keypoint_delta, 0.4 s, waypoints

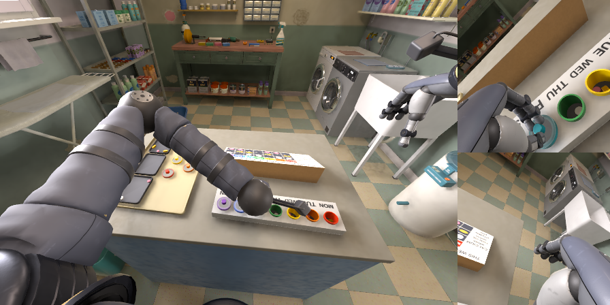R 385 216 327, 0 100 0, 34 0 94, 96, tips 15 -12 123, 21 106 124, 4 106 125, -13 107 122, -28 104 102. L 97 496 290, 0 100 0, -28 0 -96, 8, tips 15 -36 124, 24 -59 125, 6 -58 125, -10 -43 56, -22 -42 51. Base. Head 20 42. Camera 556, 0 67 74, 100 0 0

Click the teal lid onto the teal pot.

R500500500 L500496500498499496501499505t500503500i500497500m500497500r500500500l500500500 B500500500
